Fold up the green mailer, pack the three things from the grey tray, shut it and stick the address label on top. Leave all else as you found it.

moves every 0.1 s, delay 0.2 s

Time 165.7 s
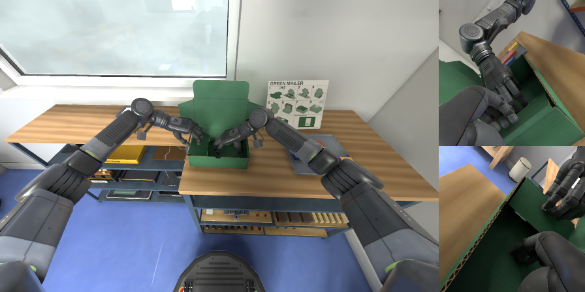C547 R513625356498600506400497505088t514494625i521597626m504596625r488599621l472599605e588585297 L475611357525596509403524506035t515478625i521430625m504427625r487427622l472425609e404581292 E500542

L505511500502500518500i501500500
Rt501512502i500496501m500499500 L503508501501500512500i500499500
Rt501511502
Rt500509501i500498500m500499500 L500501501t499500499
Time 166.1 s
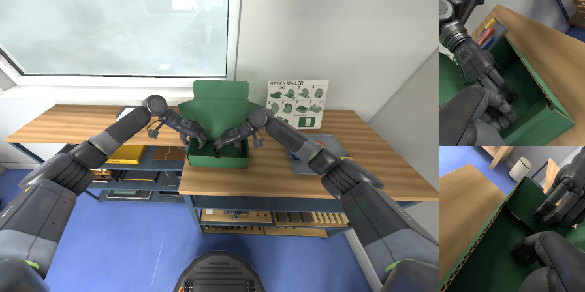C547 R513625356498600506400498505087t515494625i521596626m504596625r488599621l472599605e588585297 L476615357501599510400501506036t515479625i521429625m504427625r487427622l472425609e408577295 E500542

Rt500507501
Ri500499500m499500500
Rt500505501 L499501501t500495500i500499500m500505500r500505500l500506501
Rt500504501i501500500m500501500 L498504501t500496500
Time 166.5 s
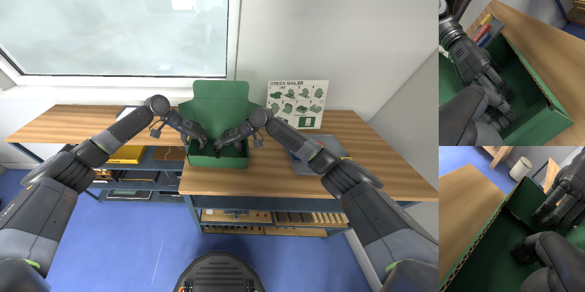C547 R513625356499600506400498505088t515493624i521596625m504596625r488599621l472599605e588585297 L476616357501599510400500506036t515479624i521428625m504427625r487427622l472425609e408577295 E500542

Rt501503501i501501500 L497506501t500496500m500502500r500506500l500506500
L497506501t501495499i500503500r500503500l500502500
R502504498t500502500m500502500 L497506501t501495499i500504500m500501499
R500486496 L497506501t500495499i500505499m500502499r500502499l500501500
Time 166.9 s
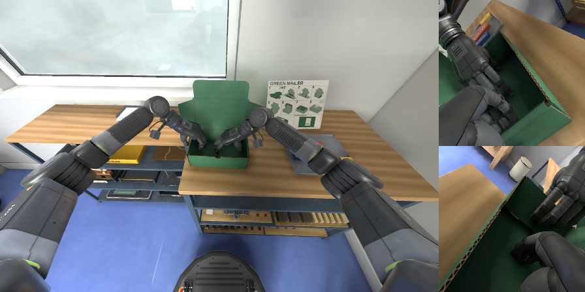C547 R513625356498600506400498505088t515493624i521596626m504596625r488599621l472599605e588585297 L475617357501599510400500506031t515474624i521428625m504430625r487433622l472432609e408578295 E500542

R497467495i500501500 L497506500
R496451495500501501500i500501500 L497504499t500497500i500503500m500502500
R496451492501503502500 L497504498t501496499i500502500m500502500e497498498
R496454490502506504500 L497505498t501495499i500503500m500502500l500501500e498499499
